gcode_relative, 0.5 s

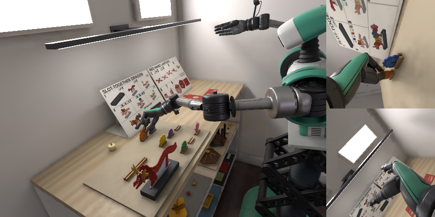R 469 -229 492, 82 56 -14, 56 -83 -2, 96, tips 15 -12 123, 21 106 124, 4 106 125, -13 107 122, -28 104 102. L 708 270 54, 10 75 -65, -99 2 -12, 0, tips 15 -39 125, 17 -54 126, 6 -43 74, -10 -40 66, -21 -39 60. Base. Camera 155 942 580, 49 -76 -43, -86 -50 -10

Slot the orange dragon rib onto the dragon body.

T2 G91 G1 X-9.0 Y9.9 Z45.7 A0.0 B-0.1 C-4.0 S0.0
T2 M100 (thumb) 0.9 -4.9 -2.7
T2 M100 (index) 1.2 6.9 -2.8
T2 M100 (middle) 0.0 -0.1 -5.3
T2 M100 (ring) 0.1 0.0 -5.2
T2 M100 (little) 0.8 -0.5 -3.8
